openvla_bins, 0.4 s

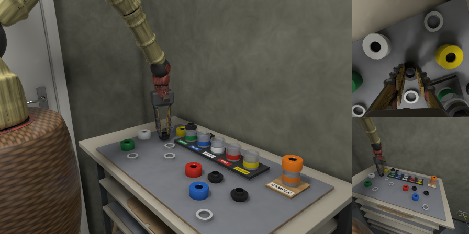R -53 58 1277, 4 95 32, 95 -13 28, 27. Base. Camera 1360, -3 -95 -31

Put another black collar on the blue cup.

146 82 98 128 128 128 42 128 128 128
